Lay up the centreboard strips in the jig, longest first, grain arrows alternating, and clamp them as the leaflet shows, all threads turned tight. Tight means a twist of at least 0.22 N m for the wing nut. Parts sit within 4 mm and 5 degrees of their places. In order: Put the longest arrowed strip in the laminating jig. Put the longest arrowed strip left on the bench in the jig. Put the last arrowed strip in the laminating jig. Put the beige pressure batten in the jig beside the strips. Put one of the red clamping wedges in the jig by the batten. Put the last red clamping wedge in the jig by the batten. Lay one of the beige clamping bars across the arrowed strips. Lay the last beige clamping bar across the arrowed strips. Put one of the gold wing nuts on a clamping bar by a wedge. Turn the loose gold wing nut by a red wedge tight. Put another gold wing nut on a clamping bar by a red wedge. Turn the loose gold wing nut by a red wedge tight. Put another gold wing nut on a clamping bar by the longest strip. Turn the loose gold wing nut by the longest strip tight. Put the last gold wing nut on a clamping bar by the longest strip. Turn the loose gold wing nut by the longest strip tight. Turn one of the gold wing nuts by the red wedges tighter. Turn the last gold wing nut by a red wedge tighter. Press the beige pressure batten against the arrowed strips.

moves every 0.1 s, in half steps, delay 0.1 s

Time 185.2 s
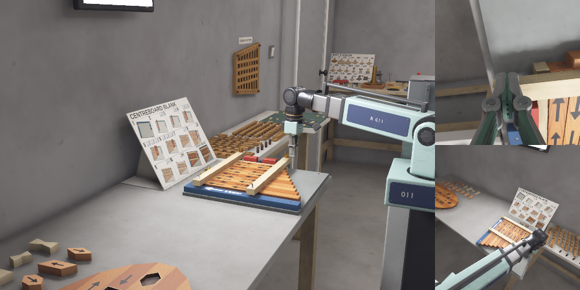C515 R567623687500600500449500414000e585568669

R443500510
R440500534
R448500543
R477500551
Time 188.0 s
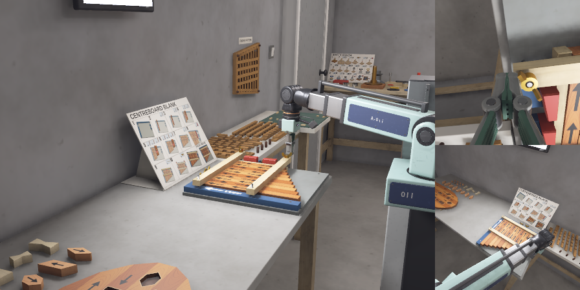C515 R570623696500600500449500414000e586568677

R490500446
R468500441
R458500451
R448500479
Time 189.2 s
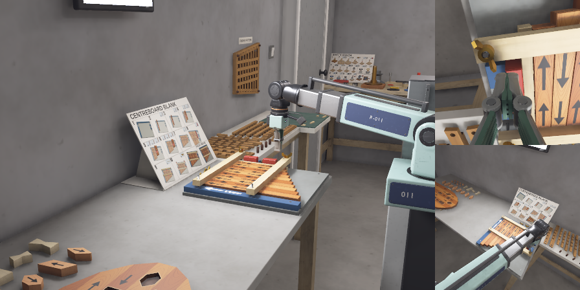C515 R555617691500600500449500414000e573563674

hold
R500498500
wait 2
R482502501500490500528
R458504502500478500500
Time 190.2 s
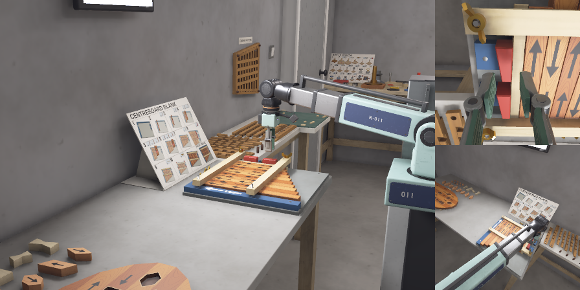C515 R542617692500600500472500404028e558563676

R349512502500420500500
R346514500500420500500
R345518501499420502500
R348520501499420502500
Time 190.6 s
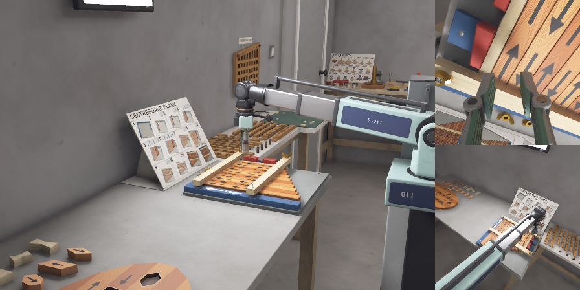C515 R516619692501600500518500402028e533564677

R357526503499424502500
R371530501500432500500
R402536501502448501500
R433536500500464503500
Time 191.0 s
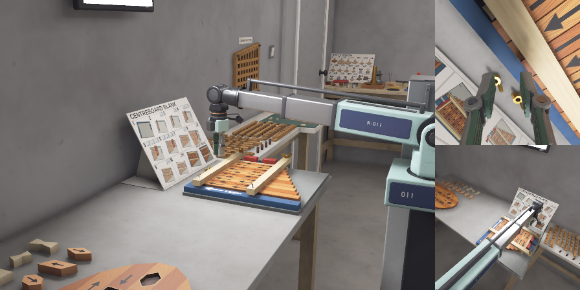C515 R492623692501600500558499419028e511568679

R467526499
R487512500
R496504499500498500500
R500500500
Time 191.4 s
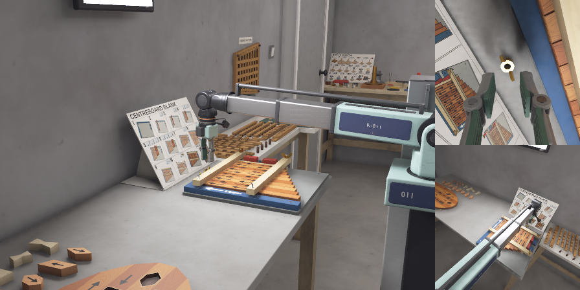C515 R486627692500600500567500426028e508571679

hold
hold
R500524500
R500548500
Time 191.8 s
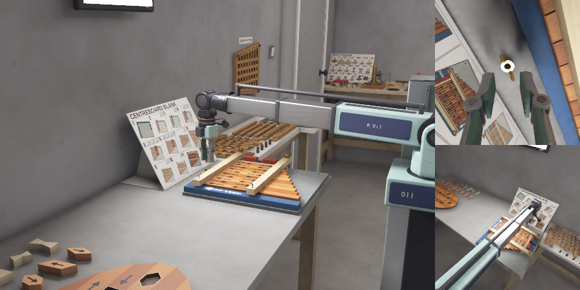C515 R486628692500600500567500426028e508572679

R500564500
R500560500
R500542500
hold
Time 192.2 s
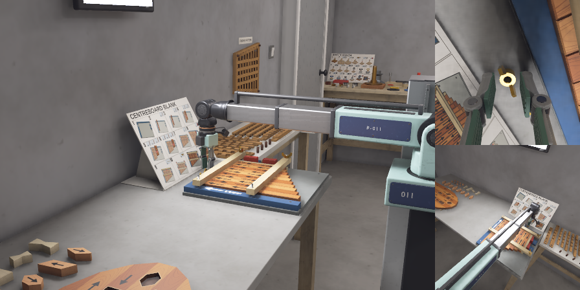C515 R486638692500600500567500426028e508581679

hold
hold
R500500500500500500480
hold
hold
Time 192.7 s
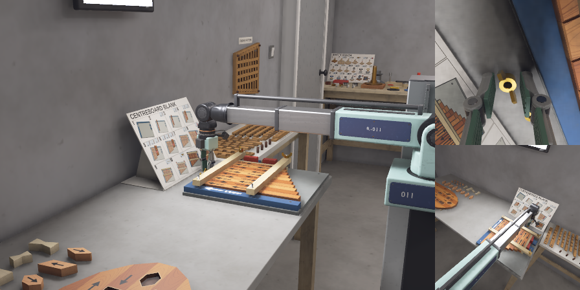C515 R486639692500600500567500426026e508581679

hold
hold
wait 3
R498480496500494500500
R499460489500482500500
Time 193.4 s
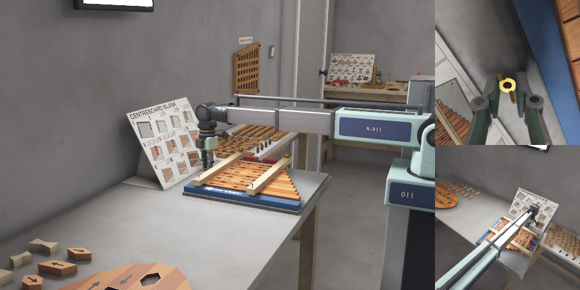C515 R486638692500600500568500426017e507581679

R499446473500456500500
R495448458500428500500
R494458447500408500500
R494468444500400500500
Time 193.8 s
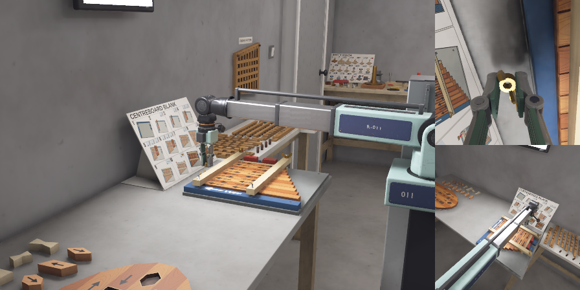C515 R485630686500600500589500454017e507573674

R495476442500398500500
R494482441500398500500
R494484441500398500500
R494486441498398499500
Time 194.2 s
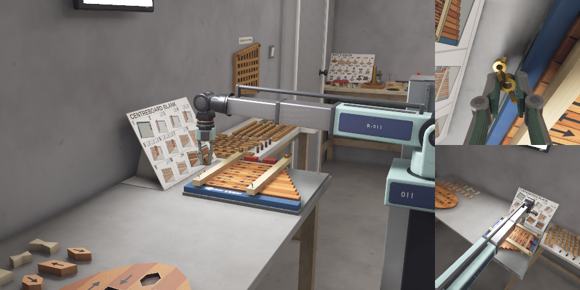C515 R484626676500600500599500512017e507570665

R494486441498398499500
R494488441498398499500
R494490441500398500500
R494492441500398500500
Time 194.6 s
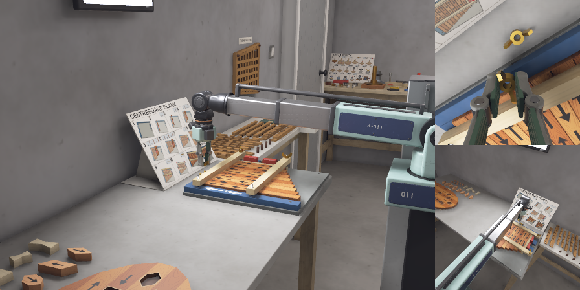C515 R483624666500600500575500566017e506568656

R495492442500398500500
R494492441500398500500
R494492441500398500500
R495492439500398500500
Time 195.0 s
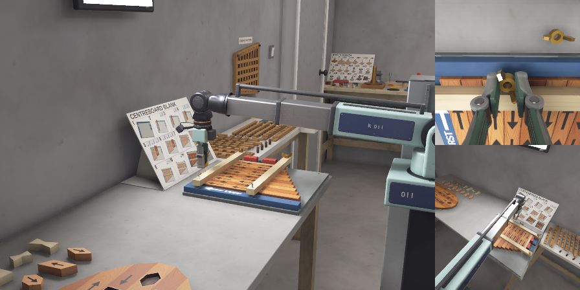C515 R482623656500600500524500597017e506567647

R494492441500398500500
R495492442500398500500
R494492441498398499500
R494492441498398499500
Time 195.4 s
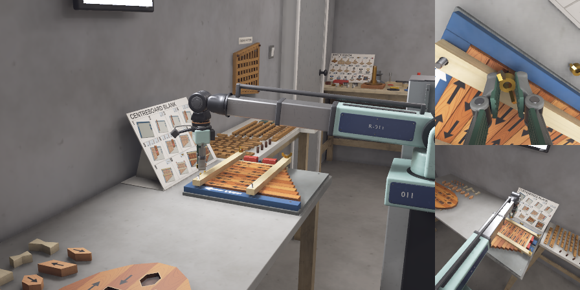C515 R481621645500600500458500591017e505566638

R494492441500396500500
R494492441499398502500
R495490442499398502500
R494492444500402500500
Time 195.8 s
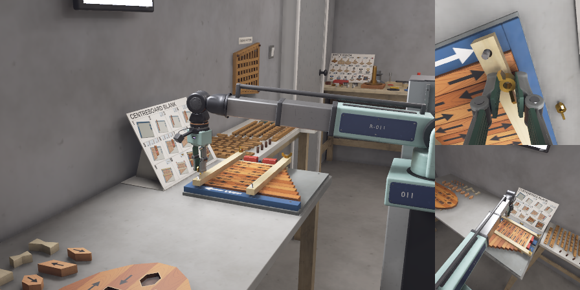C515 R480620636500600500418500557017e505565629

R495494455500420500500
R496498466500442500500
R498500483500468500500
hold
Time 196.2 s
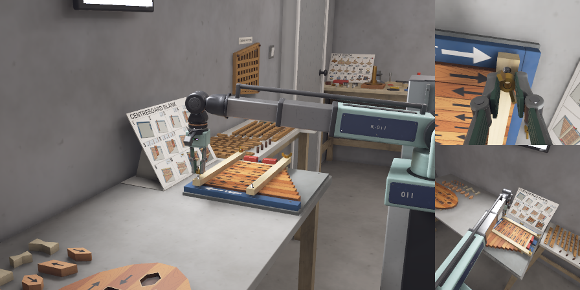C515 R480619629500600500402500522017e504564624

hold
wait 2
R501502498
R501504498
R501508498
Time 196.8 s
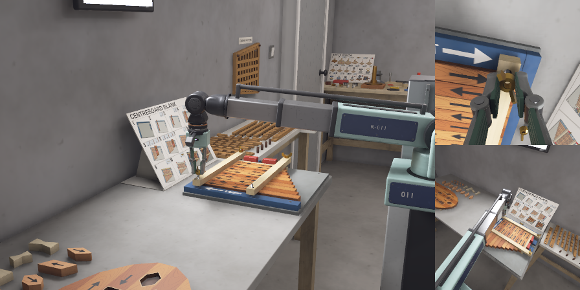C515 R480620629500600500402500520017e504565624

R500512500
R500514500
R500514500
R500514500500506500500
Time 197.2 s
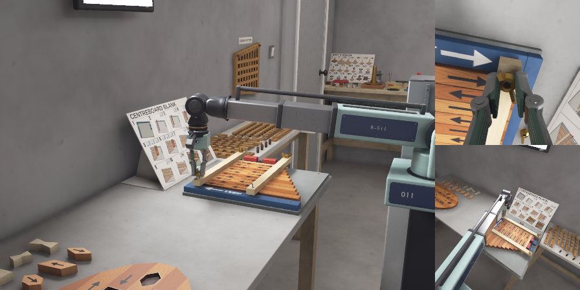C515 R480622629500600500402500520017e504566623

R500510500500544500500
R500506500500586500500
R500502500500618500500
R500502500500632500500
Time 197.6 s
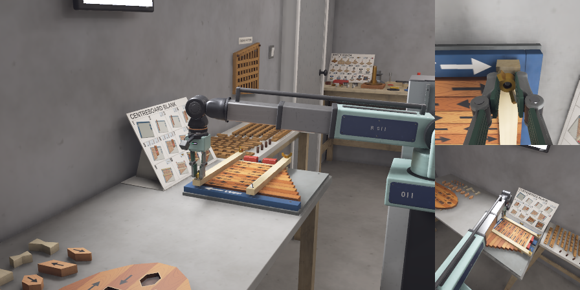C515 R480623629500600500417500556017e504567623

R500502500500636500500
R500502500500636500500
R500502500500636500500
R501502498500636500500
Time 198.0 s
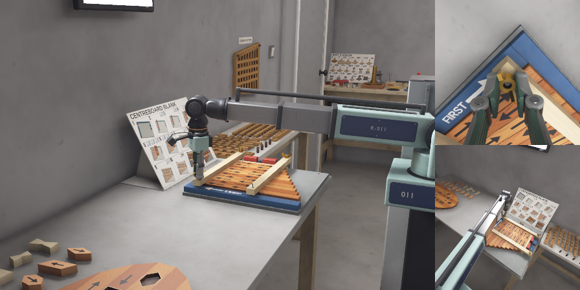C515 R480623629500600500481500598017e504567623

R501502498500636500500
R501504498500636500500
R501504498500636500500
R501504498499638502500
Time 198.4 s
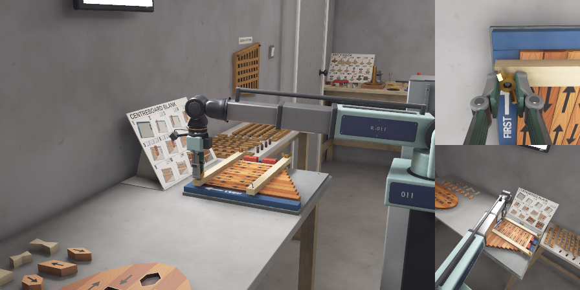C515 R480623629500600500557500582017e504567623

R501504498499638502500
R501504498500630500500
R501502498498592499500
hold
